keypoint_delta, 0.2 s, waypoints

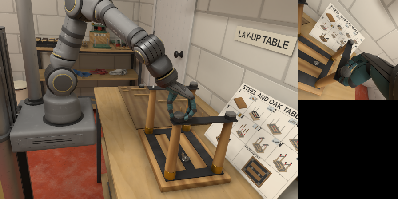R 116 307 602, -1 100 0, 100 1 0, 28, tips 14 19 104, 19 60 105, 5 59 105. Base. Camera 571, 4 40 92, 100 -9 0

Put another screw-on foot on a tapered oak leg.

R499502500523501519481501482t502519495i499489497m500491498 B500500500
